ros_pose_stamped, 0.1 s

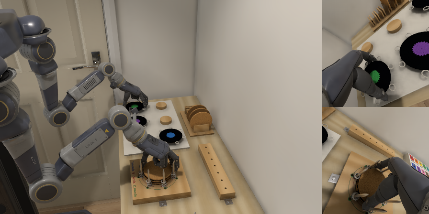R 485 -138 60, 0 0 -100, 97 -22 0, 96, tips 15 -12 123, 23 101 126, 6 106 125, -10 40 66, -21 39 59. L 431 337 32, 0 0 -100, -100 0 0, 94, tips 15 8 124, 24 -99 126, 6 -102 125, -10 -41 59, -21 -40 54. Base. Camera 402 -830 704, 12 86 -50, 99 -15 -3
right_pose: {position: {x: 0.4848, y: -0.1375, z: 0.0600}, orientation: {x: 0.782, y: 0.623, z: 0.000, w: 0.003}}
right_gripper: {position: 0.0960}
right_thumb: {thumb_x: 0.0146, thumb_y: -0.0124, thumb_z: 0.1229}
right_index: {index_x: 0.0231, index_y: 0.1009, index_z: 0.1258}
right_middle: {middle_x: 0.0063, middle_y: 0.1062, middle_z: 0.1252}
right_ring: {ring_x: -0.0098, ring_y: 0.0402, ring_z: 0.0657}
right_little: {little_x: -0.0210, little_y: 0.0390, little_z: 0.0594}
left_pose: {position: {x: 0.4309, y: 0.3375, z: 0.0324}, orientation: {x: -0.707, y: 0.707, z: -0.001, w: 0.001}}
left_gripper: {position: 0.0939}
left_thumb: {thumb_x: 0.0149, thumb_y: 0.0083, thumb_z: 0.1242}
left_index: {index_x: 0.0235, index_y: -0.0990, index_z: 0.1256}
left_middle: {middle_x: 0.0061, middle_y: -0.1023, middle_z: 0.1251}
left_ring: {ring_x: -0.0096, ring_y: -0.0407, ring_z: 0.0594}
left_little: {little_x: -0.0210, little_y: -0.0403, little_z: 0.0538}
base: {forward: 0.0000, left: 0.0000, turn_left: 0.000}

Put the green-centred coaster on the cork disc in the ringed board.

right_pose: {position: {x: 0.4847, y: -0.1381, z: 0.0753}, orientation: {x: 0.782, y: 0.623, z: 0.000, w: 0.003}}
right_thumb: {thumb_x: 0.0146, thumb_y: -0.0116, thumb_z: 0.1229}
right_index: {index_x: 0.0234, index_y: 0.1047, index_z: 0.1241}
right_middle: {middle_x: 0.0063, middle_y: 0.1064, middle_z: 0.1252}
right_ring: {ring_x: -0.0098, ring_y: 0.0403, ring_z: 0.0658}
right_little: {little_x: -0.0207, little_y: 0.0390, little_z: 0.0594}
left_pose: {position: {x: 0.4308, y: 0.3380, z: 0.0485}, orientation: {x: -0.707, y: 0.707, z: -0.001, w: 0.001}}
left_gripper: {position: 0.0793}
left_thumb: {thumb_x: 0.0147, thumb_y: 0.0021, thumb_z: 0.1257}
left_index: {index_x: 0.0231, index_y: -0.0970, index_z: 0.1262}
left_middle: {middle_x: 0.0063, middle_y: -0.0988, middle_z: 0.1258}
left_ring: {ring_x: -0.0106, ring_y: -0.0416, ring_z: 0.0585}
left_little: {little_x: -0.0204, little_y: -0.0401, little_z: 0.0543}
